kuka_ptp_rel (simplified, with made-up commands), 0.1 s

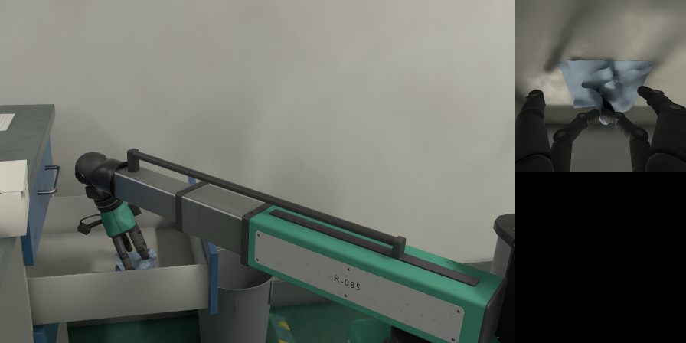R joints 46 140 161 -17 -103 36, 508 -568 457, -36 -4 -93, 11 -99 0, 126, tips 19 -88 141, 18 62 146, -18 7 143, -18 -8 144. Torso joints 357. Camera 459 675 1180, -17 -91 -38, -99 16 4

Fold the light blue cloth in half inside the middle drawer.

GRIP(125.6)
SET_thumb({thumb_x 0.0, thumb_y 5.5, thumb_z 2.0})
SET_index({index_x 0.0, index_y -7.6, index_z 1.0})
